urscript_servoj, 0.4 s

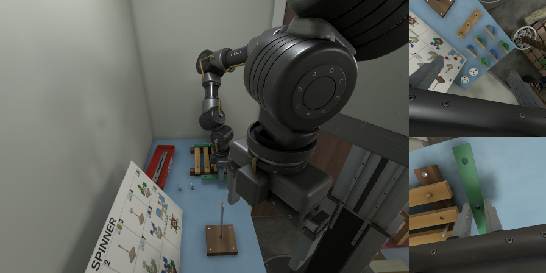R joints 18 76 -82 119 -34 -38 142, 185 -442 47, 0 0 -100, 52 86 0, 21. L joints 134 -9 -131 104 -33 32 -157, 458 -9 423, 0 0 -100, 0 100 0, 110. Torso joints 936. Base. Camera 628 102 687, -47 -71 -53, -83 56 -1
servoj([0.3198, 1.3247, -1.4266, 2.0691, -0.6019, -0.6678, 2.4741]) # right
rq_move(206) # right
servoj([2.3410, -0.1615, -2.2928, 1.8095, -0.5831, 0.5661, -2.7387]) # left
rq_move(0) # left
set_torso([0.936])
set_base([0.000, 0.000, 0.0000])

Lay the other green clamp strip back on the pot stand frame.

servoj([0.3091, 1.5167, -1.4012, 2.0617, -0.5510, -0.4827, 2.3797]) # right
rq_move(254) # right
servoj([2.3404, -0.1640, -2.2928, 1.8054, -0.5837, 0.5688, -2.7390]) # left
set_base([0.000, 0.000, -0.0003])
